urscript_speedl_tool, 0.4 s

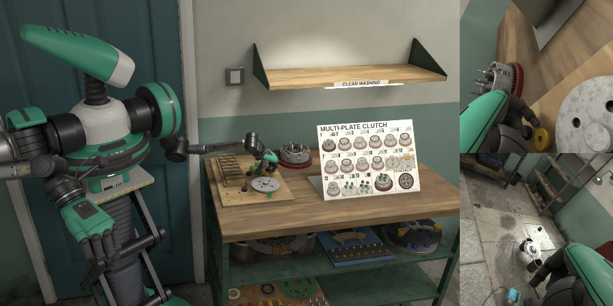R -252 523 566, 10 99 -9, 80 -13 -59, 5, tips 15 32 125, 16 61 126, 7 43 74, -10 40 66, -21 39 59. L 158 771 1365, -14 94 32, -92 0 -40, 23, tips 15 -21 124, 15 -73 125, 6 -44 74, -10 -40 66, -21 -39 60. Base. Camera 801, 0 44 90, 100 0 0

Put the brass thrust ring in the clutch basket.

speedl(in_tool([0.000, 0.000, 0.000, 0.00, 0.00, 0.00]), a=5) # right
rq_move(242) # right
set_thumb([0.000, 0.000, 0.000]) # right
set_index([0.000, 0.000, 0.000]) # right
set_middle([0.000, 0.000, 0.000]) # right
set_ring([0.000, 0.000, 0.000]) # right
set_little([0.000, 0.000, 0.000]) # right
speedl(in_tool([0.000, 0.000, 0.000, 0.00, 0.00, 0.00]), a=5) # left
rq_move(220) # left
set_thumb([-0.002, -0.012, 0.000]) # left
set_index([-0.002, 0.015, 0.000]) # left
set_middle([0.000, 0.000, 0.000]) # left
set_ring([0.000, 0.000, 0.000]) # left
set_little([0.000, 0.000, 0.000]) # left
set_base([0.000, 0.000, 0.000])
